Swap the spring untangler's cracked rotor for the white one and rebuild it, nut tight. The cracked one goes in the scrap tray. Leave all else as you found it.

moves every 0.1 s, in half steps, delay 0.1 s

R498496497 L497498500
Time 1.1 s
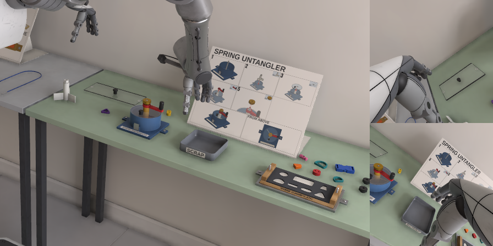C527 R529684652500600500544500590104t509490633i525612635m507613635r489613631e507569573 L430668742500600500456500410104t509510633i525388635m506387635r489387631e352574756

B500497499
B500490495
B500479490
B500468484
B499459480
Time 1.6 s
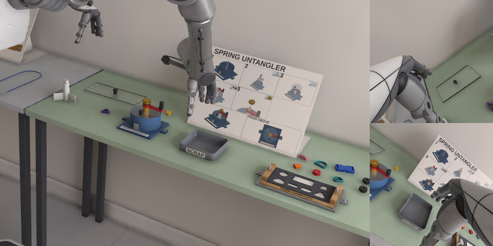C527 R535684645500600500547500588104t509490633i525612635m507613635r489613631e512569566 L439668738500600500453500412104t509510633i525388635m506387635r489387631e363574753

B499452477
B499447474
L496498498 B499444472
B498444472
B498444473
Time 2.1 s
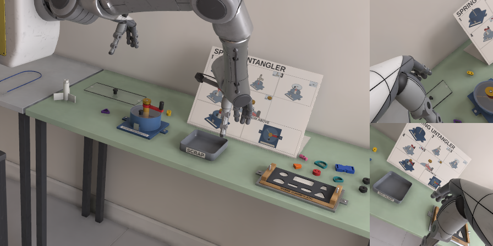C527 R565685611500600500556500583104t509490633i525612635m507613635r489613631e530569538 L478669713500600500444500417104t509510633i525388635m506387635r489387631e400574739

B499448474
B499453477
B499461480
B500470485
B500480490
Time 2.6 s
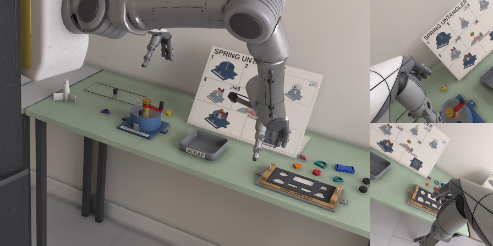C527 R581685587499600500561500579104t509490633i525612635m507613635r489613631e543569515 L502668695499600500439500421104t509510633i525388635m506387635r489387631e428574725

hold
hold
hold
hold
hold
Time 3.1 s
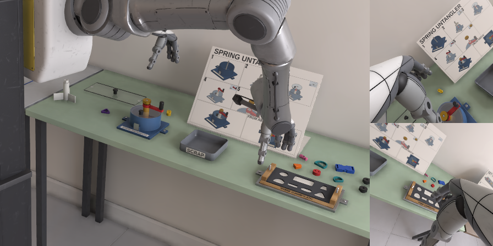C527 R582684586500600500562500579104t509490633i525612635m507613635r489613631e545569512 L503669694500600500438500421104t509510633i525388635m506387635r489387631e431574724

hold
hold
hold
hold
hold
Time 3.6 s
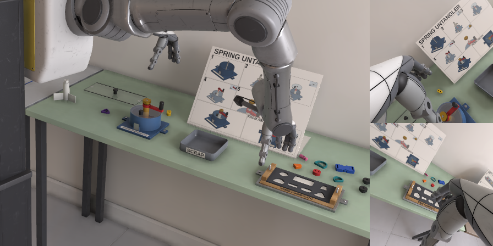C527 R582684585500600500562500579104t509490633i525612635m507613635r489613631e545569512 L504668694500600500438500421104t509510633i525388635m506387635r489387631e431574723

hold
hold
Lr500507501
Lr499535497
Li501500500r500565471
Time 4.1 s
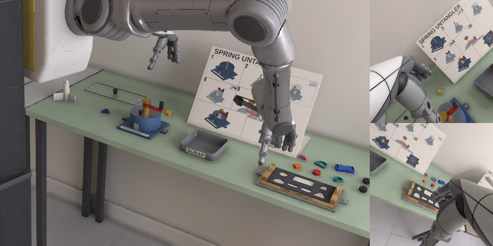C527 R582685585500600500562500579104t509490633i525612635m507613635r489613631e545569512 L504669694500600500438500421104t509510633i525388635m506387635r488399632e431574723

Lr500557448
Lr503530447
Lr501506469
hold
Lr500500496
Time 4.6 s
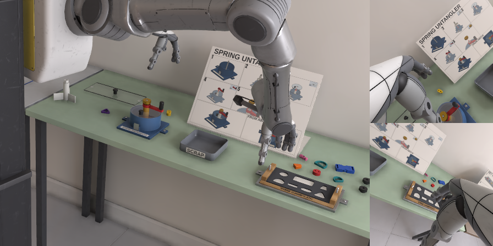C527 R582684585500600500562500579104t509490633i525612635m507613635r489613631e545569512 L504669694500600500438500421104t509510633i526388635m506387635r489457573e431574723

hold
Rr500493501 Lr500500499
Rr499465497
Ri501500500r500435471
Rr500443448
Rr503470446
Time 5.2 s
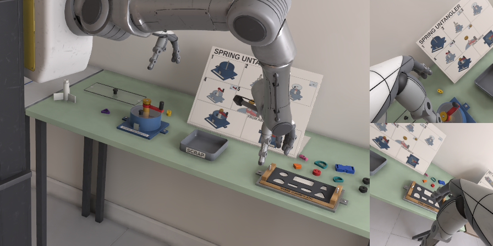C527 R582684585500600500562500579104t509490633i525612635m507613635r487559616e545569512 L504669694500600500438500421104t509510633i526388635m506387635r489457571e431574723

Rr501494473
Rr501499492
Rr500500496
Rt501505501i500496501m500497500 L491508504500504500500t501495501i500504501m500503500
R496492498t501508501i500493501m500493500 L478526514500512500500t501492501i500507501m500507500
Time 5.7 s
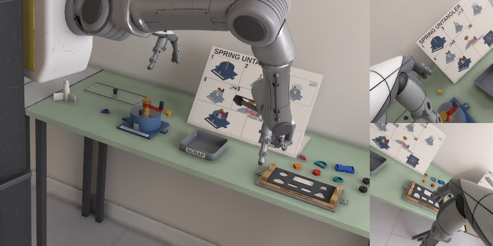C527 R582684585500600500562500579104t509490633i526612635m507613635r489543573e545569512 L504669694500600500438500421104t509510633i526388635m506388635r489457571e431574724

R496492498t502511500i500491500m500490500 L465546523500522500500t502489500i500510500m500510500
Rt502510500i500490500m500490500 L457560529499528498500t502490500i500510500m500510500
Rt502509500i500490499m500490500 L455572527499532498500t502491500i500510500m500510500
Rt502509500i500490500m500489500 L462578522502532499500t502491500i500510500m500511500
Rt502510500i500490500m500489500 L473580514500532500500t502490500i500510500m500511500
